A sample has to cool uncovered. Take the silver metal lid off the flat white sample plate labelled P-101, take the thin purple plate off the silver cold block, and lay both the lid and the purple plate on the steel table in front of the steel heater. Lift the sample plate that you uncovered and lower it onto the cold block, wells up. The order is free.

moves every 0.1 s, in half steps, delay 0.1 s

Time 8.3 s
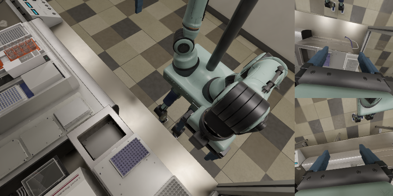C563 R493623418500600500567500425094e563589428 L543623278500600500567500426094e592600323

hold
R495504489 L488506499498500501500
R485512472497500503500 L473514499495500504497
R470526443495500504500 L447528495492500510500
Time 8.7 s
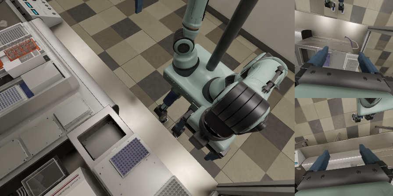C563 R493623417500600500567500425094e562589428 L543623278499600500567500426092e591600323

R456538417493500508500 L423540495489500514497
R444546396492500510500 L403550494486498517500
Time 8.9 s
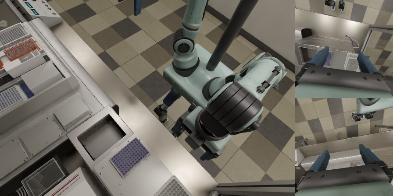C563 R491624415499600499567500425094e562589428 L540625278498600498567500426091e591600323

R438550383490498511500 L389556493482498519500
R435552378490498511500 L384558491480498520500
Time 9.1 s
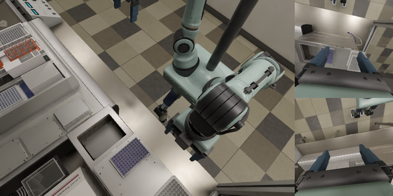C563 R487628407497600497567500425094e559589428 L533628277494600494567500426088e589601324

R435554376488498512500 L382558492481500522495
R435554376488500512500 L387556492481500522500
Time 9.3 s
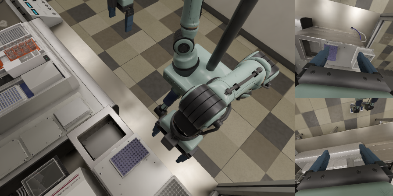C563 R482632397494600495567500426094e554590428 L524633277489599489567500426088e586601325

R435554376488500512500 L393552492483500521500
R435552376488500512500 L411544492486500517500
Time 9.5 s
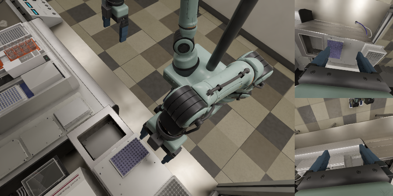C563 R476638385490599491567500426094e544591427 L512639276482597483567500426083e582603326

R435552376488498512500 L432534496489500514500
R433554377489498514500 L457522498
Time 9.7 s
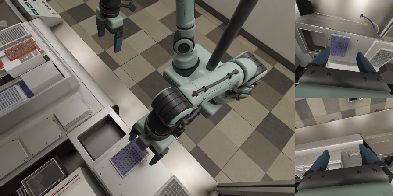C563 R472641378488599489567500426094e540592427 L507641275478596480568500426083e580604326

R430558380489498514500 L478510499
R426560382489500514500
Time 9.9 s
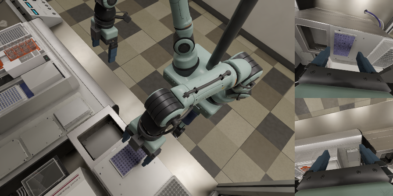C563 R467645368485598486567500426094e530595427 L502644275476594478568500426083e578605327

R424562385488500512500e384568463
R421564389491500509500e391576449
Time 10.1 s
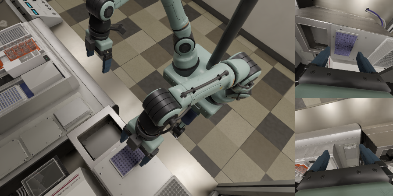C563 R461650359481597483568500426094e521600425 L501644275475594477568500426083e578605327

R419568394494500507500e399582432
R417572399e409588416
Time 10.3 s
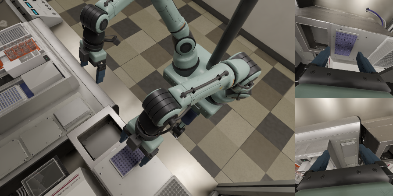C563 R454656348479596480568500426094e508609418 L501644275475594477568500426083e578605327

R417574404499500503500e423594403 L500500500
R415574411
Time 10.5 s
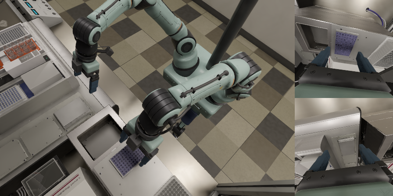C563 R447661339478595479568500426094e501616411 L501644275475594477568500426083e578605327

R416574417
R427566432
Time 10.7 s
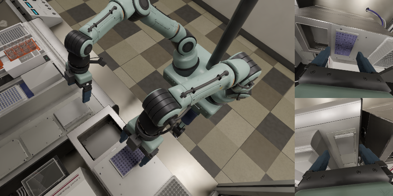C563 R441667332478595479568499426094e496624402 L501644275475594477568500426083e578606327

R443552447
R463534466
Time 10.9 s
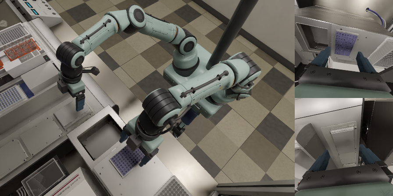C563 R435672327478595479568499426094e495631394 L501644275475594477568500426083e578606327

hold
hold
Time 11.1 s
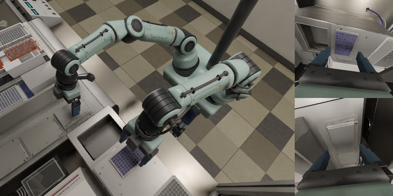C563 R433675324478595479568500426094e494633392 L501644275475594477568500426083e578606327

hold
hold
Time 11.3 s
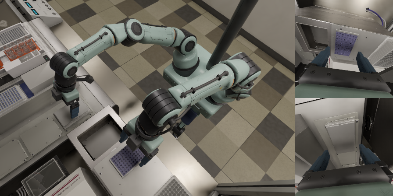C563 R432676323478595479568500426094e494634390 L501644275475594477568500426083e578606327

R499520498 L492514493503500497500
R500540496500502500500 L485528487504500494500
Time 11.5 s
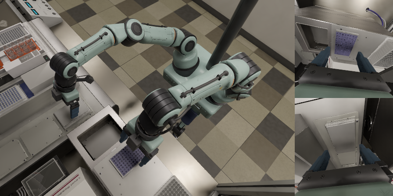C563 R432676323477595479568500426094e494634390 L501644275475594477568500426083e578606327

R500552496 L479542483507502492500
R500554496 L478546481507502492500
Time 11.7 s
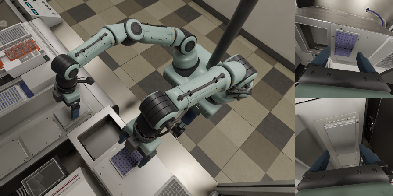C563 R432680323477595479567500426094e494635391 L499647273477595479567500426083e574609325

R499546498500502500500 L484544485
R502538499 L491536491503500497500
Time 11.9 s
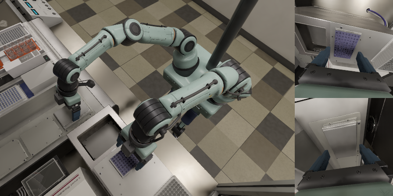C563 R432683323477595480567500426094e493635392 L498650272479596481567500426083e572611324

R500526500 L497524497
hold
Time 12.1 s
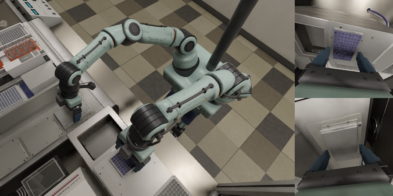C563 R432686323477595480567500425094e493636392 L497653272479596481567500426083e571613323

hold
hold
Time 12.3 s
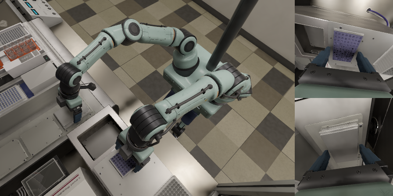C563 R432687323477595480567500425094e492636393 L497654272480596482567500426083e570613323

hold
R500500500500500500493 L500500500500500500493
hold
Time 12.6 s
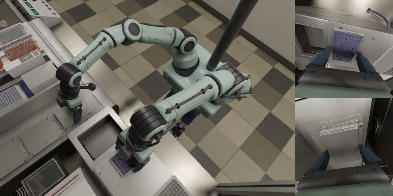C563 R432687323477595480567500425094e492636393 L497654272480596481567500426083e570613323

L500500500500500500493
R500500500500500500493
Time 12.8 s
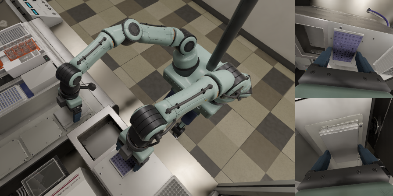C563 R432687323477595480567500425087e492636393 L497654272480596481567500426072e570613323

L500500500500500500493
hold
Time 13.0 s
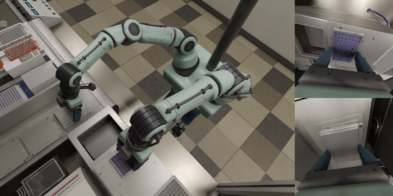C563 R432687323477595480567500425087e492636393 L497654272480596481567500426068e570613323

L500500500500500500493
hold
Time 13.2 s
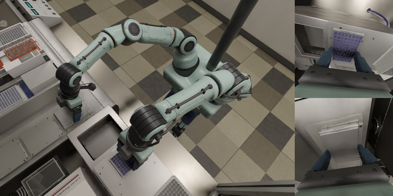C563 R432687323477595480567500425087e492636393 L497654272480596481567500426068e570613323

R500496500 L500496500
R500480500 L501482502
R500462500 L504466505
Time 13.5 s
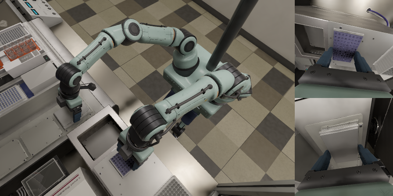C563 R432687323477595480567500425087e492636393 L497654271480596481567500426067e570613323

R500448500 L509458509
R500446500 L514458511
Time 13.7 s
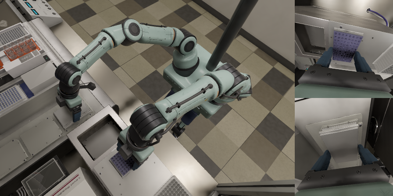C563 R432684323477595480567500425087e493635392 L497651272480596481567500426067e570613323

R502462499
L507484506
